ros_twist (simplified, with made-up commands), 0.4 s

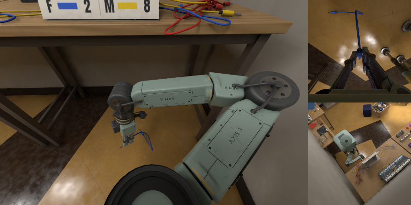R 474 107 425, -6 10 -99, -87 -49 1, 15. Base. Head -2 47. Camera 236 -3 912, 68 -2 -73, -3 -100 0

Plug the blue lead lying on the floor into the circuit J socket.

twist: {linear: {x: -0.038, y: 0.002, z: 0.212}, angular: {x: -0.06, y: -0.07, z: 0.02}}
gripper: {position: 0.000}
cmd_vel: {linear: {x: 0.000, y: 0.000}, angular: {z: 0.000}}
head: {pan: 0.00, tilt: 0.00}
